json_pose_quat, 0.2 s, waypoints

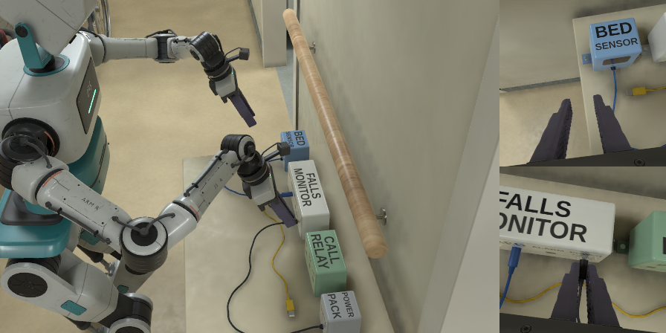R 596 -172 52, 43 2 -90, 4 -100 0, 11. L 525 172 121, 42 2 -91, 4 -100 0, 32. Base. Camera 487 -1132 1026, 2 77 -64, 100 -6 -4
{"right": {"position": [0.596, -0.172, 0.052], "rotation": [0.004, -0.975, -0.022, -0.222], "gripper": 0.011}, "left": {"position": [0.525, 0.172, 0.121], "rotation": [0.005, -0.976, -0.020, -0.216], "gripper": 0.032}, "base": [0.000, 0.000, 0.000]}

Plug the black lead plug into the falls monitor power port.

{"right": {"position": [0.605, -0.171, 0.052], "rotation": [0.005, -0.974, -0.021, -0.226], "gripper": 0.000}, "left": {"position": [0.526, 0.172, 0.121]}}
